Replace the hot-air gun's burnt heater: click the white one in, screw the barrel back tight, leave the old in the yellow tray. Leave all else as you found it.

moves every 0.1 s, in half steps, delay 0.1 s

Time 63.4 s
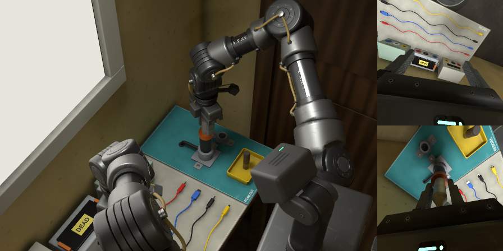C551 R502865545500600500567500426034e553760543 L453814437500600500460500409110e471717376

R500500500500380500500
R498500499500380500500
R498498499500378500500
R500498500500380500500
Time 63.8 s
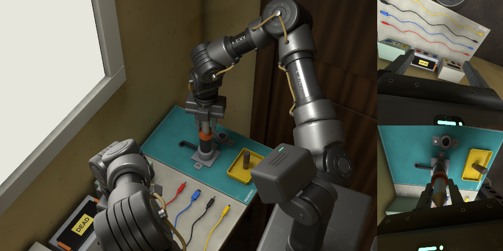C551 R501865545500600500600500499034e550756541 L453814437500600500460500409110e471717375

R500500500500380500500e495488496
R500500500500380500500
R501500498500378500500
R500500500500380500500
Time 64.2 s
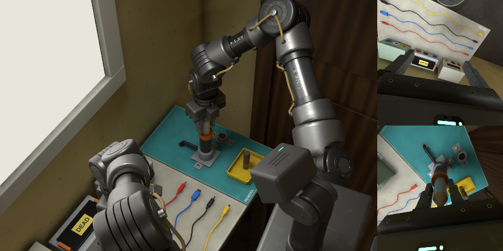C551 R501865545500600500575500566034e549754540 L453814437500600500460500409110e471717376

R500500500500378500500
R501500498500378500500
R501498498500378500500
R500498500500380500500
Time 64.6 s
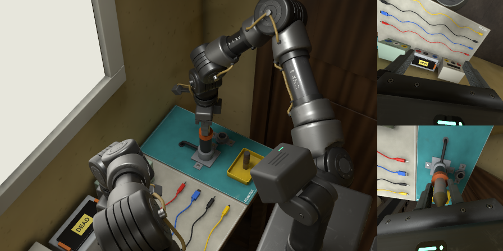C551 R501865545500600500501500600034e546751538 L453814437500600500460500409110e471717376

R498500499500378500500e495496496
R498500499498380499500e502502501
R501500498498384499500
R500500500500400500500
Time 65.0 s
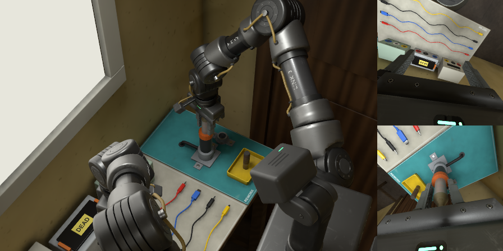C551 R501865544500600500427500568034e544749536 L453814437500600500460500409110e471717376

R501500498500422500466
R500500500500456500500
hold
R500500500
